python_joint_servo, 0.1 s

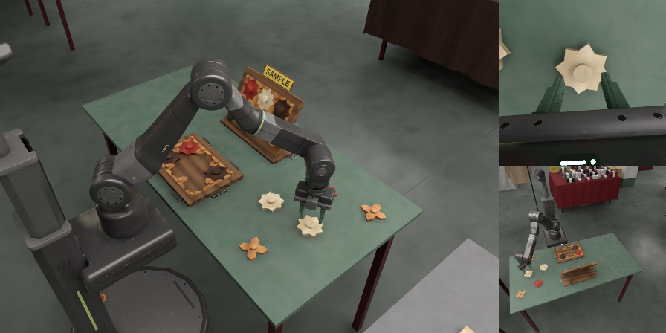R joints 33 51 70 0 59 -63, 516 -374 51, 0 0 -100, 50 -86 0, 50. Torso joints 433. Base. Camera -176 -945 1061, 46 58 -67, 79 -62 0
arm.servo_j([0.576, 0.887, 1.225, -0.002, 1.031, -1.104])
arm.gripper.move(0.050)
torso.move(0.433)
base.move(0.000, 0.000, 0.000)

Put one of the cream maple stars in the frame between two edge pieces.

arm.servo_j([0.576, 0.893, 1.225, -0.001, 1.024, -1.104])
